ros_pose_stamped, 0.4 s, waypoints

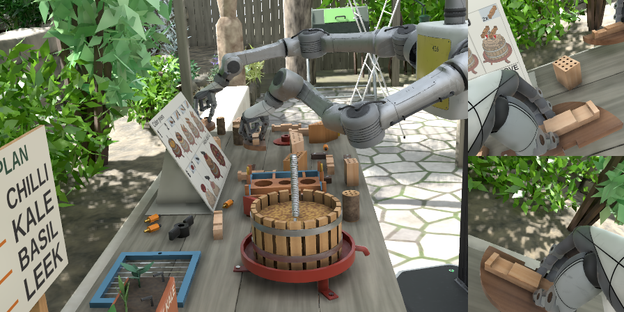R 820 -463 100, 9 21 -97, 93 -37 0, 16, tips 16 34 134, 25 66 135, 7 66 134, -11 45 63. L 680 -142 94, -5 -29 -96, -99 16 0, 16, tips 16 -35 134, 26 -67 135, 7 -67 134, -11 -45 63. Base. Camera 993 1698 602, -12 -95 -29, -99 15 -7
right_pose: {position: {x: 0.8201, y: -0.4629, z: 0.0996}, orientation: {x: -0.823, y: -0.557, z: -0.094, w: 0.061}}
right_gripper: {position: 0.0162}
right_thumb: {thumb_x: 0.0158, thumb_y: 0.0336, thumb_z: 0.1337}
right_index: {index_x: 0.0253, index_y: 0.0660, index_z: 0.1355}
right_middle: {middle_x: 0.0068, middle_y: 0.0661, middle_z: 0.1343}
right_ring: {ring_x: -0.0108, ring_y: 0.0448, ring_z: 0.0625}
left_pose: {position: {x: 0.6800, y: -0.1416, z: 0.0941}, orientation: {x: 0.642, y: -0.752, z: 0.096, w: 0.114}}
left_gripper: {position: 0.0162}
left_thumb: {thumb_x: 0.0160, thumb_y: -0.0348, thumb_z: 0.1340}
left_index: {index_x: 0.0258, index_y: -0.0671, index_z: 0.1354}
left_middle: {middle_x: 0.0072, middle_y: -0.0671, middle_z: 0.1340}
left_ring: {ring_x: -0.0109, ring_y: -0.0446, ring_z: 0.0629}
base: {forward: 0.0000, left: 0.0000, turn_left: 0.000}

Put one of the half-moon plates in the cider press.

right_pose: {position: {x: 0.7871, y: -0.4290, z: 0.1699}, orientation: {x: -0.822, y: -0.557, z: -0.094, w: 0.066}}
right_gripper: {position: 0.0010}
right_thumb: {thumb_x: 0.0168, thumb_y: 0.0584, thumb_z: 0.1247}
right_index: {index_x: 0.0232, index_y: 0.0509, index_z: 0.1304}
right_middle: {middle_x: 0.0062, middle_y: 0.0558, middle_z: 0.1301}
right_ring: {ring_x: -0.0108, ring_y: 0.0456, ring_z: 0.0605}
left_pose: {position: {x: 0.6958, y: -0.0936, z: 0.1481}, orientation: {x: 0.643, y: -0.751, z: 0.092, w: 0.118}}
left_gripper: {position: 0.0012}
left_thumb: {thumb_x: 0.0180, thumb_y: -0.0588, thumb_z: 0.1250}
left_index: {index_x: 0.0239, index_y: -0.0530, index_z: 0.1304}
left_middle: {middle_x: 0.0064, middle_y: -0.0569, middle_z: 0.1299}
left_ring: {ring_x: -0.0109, ring_y: -0.0460, ring_z: 0.0600}
base: {forward: 0.0004, left: 0.0005, turn_left: 0.000}
